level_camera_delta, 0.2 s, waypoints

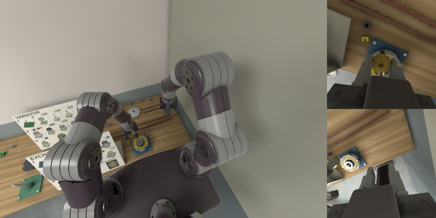R 26 591 386, -1 100 0, 100 1 9, 31. L -220 785 327, -1 100 1, 84 0 54, 38. Base. Camera 1755, 0 82 57, 100 0 0

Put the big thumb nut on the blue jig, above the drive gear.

R500500500500500500500 L535500472500495499487 B500500500
